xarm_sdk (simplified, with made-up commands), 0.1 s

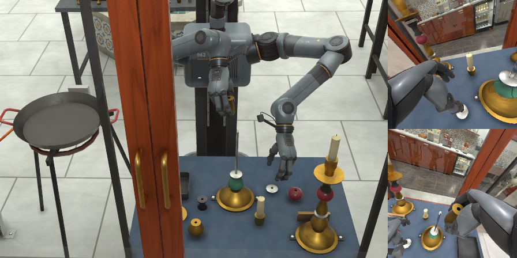R 588 29 384, 11 30 -95, 94 -34 0, 29, tips 17 24 123, 25 68 124, 6 70 124, -14 43 56. L 616 194 130, 11 -30 -95, -94 -35 0, 66, tips 16 -5 124, 27 -88 125, 6 -88 124, -13 -40 66. Base. Camera 1890 -46 1314, -79 -3 -61, -1 100 -3
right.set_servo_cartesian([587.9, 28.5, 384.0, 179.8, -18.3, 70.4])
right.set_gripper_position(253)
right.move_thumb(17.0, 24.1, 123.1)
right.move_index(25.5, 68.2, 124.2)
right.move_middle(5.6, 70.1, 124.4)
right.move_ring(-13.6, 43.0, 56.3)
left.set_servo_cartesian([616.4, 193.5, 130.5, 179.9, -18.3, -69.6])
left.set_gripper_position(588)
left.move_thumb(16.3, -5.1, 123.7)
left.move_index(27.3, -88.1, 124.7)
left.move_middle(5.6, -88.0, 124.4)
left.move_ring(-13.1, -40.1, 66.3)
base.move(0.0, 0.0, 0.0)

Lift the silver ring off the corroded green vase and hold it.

right.set_servo_cartesian([553.4, 8.3, 355.8, 179.8, -18.3, 72.4])
right.set_gripper_position(124)
right.move_thumb(18.0, 37.7, 120.1)
right.move_index(24.6, 62.9, 122.9)
right.move_middle(5.6, 63.4, 122.3)
right.move_ring(-13.5, 43.0, 56.3)
left.set_servo_cartesian([612.9, 168.3, 145.3, 179.9, -18.3, -69.7])
left.set_gripper_position(592)
left.move_thumb(16.5, -4.5, 123.6)
left.move_index(27.5, -87.4, 124.6)
left.move_middle(5.6, -87.4, 124.4)
left.move_ring(-13.2, -40.1, 66.4)
